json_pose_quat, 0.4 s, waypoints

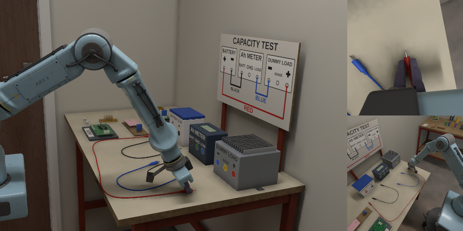R 655 -160 15, 43 -5 -90, -12 -99 0, 10. Base. Camera 183 -1134 551, 38 89 -27, 92 -39 3
{"arm": {"position": [0.655, -0.160, 0.015], "rotation": [0.013, 0.974, -0.059, 0.220], "gripper": 0.010}, "base": [0.000, 0.000, 0.000]}

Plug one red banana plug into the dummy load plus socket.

{"arm": {"position": [0.662, -0.161, 0.030], "rotation": [0.012, 0.974, -0.055, 0.220], "gripper": 0.000}}
